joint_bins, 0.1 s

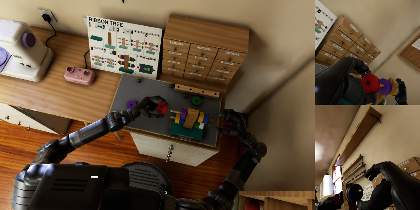R joints 9 28 24 72 140 -89 -43, 400 -347 212, 7 100 0, 64 -4 77, 58, tips 15 10 124, 23 83 126, 6 83 125, -10 40 66, -21 39 60. L joints 25 26 -52 109 37 -9 79, 412 -93 210, -6 -100 -6, -99 7 -15, 42, tips 14 -18 124, 23 -74 125, 5 -75 126, -11 -43 56, -22 -42 51. Torso joints 318. Base. Camera 77 -132 1059, 38 7 -92, 18 -98 0

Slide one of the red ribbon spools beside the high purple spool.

128 128 128 128 128 128 128 156 128 128 128 128 128 128 128 128 128 128 128 128 128 128 128 127 128 127 127 128 132 127 71 128 128 128 128 128 128 128 128 128 128 128 128 128 128 128 128 128 128 128
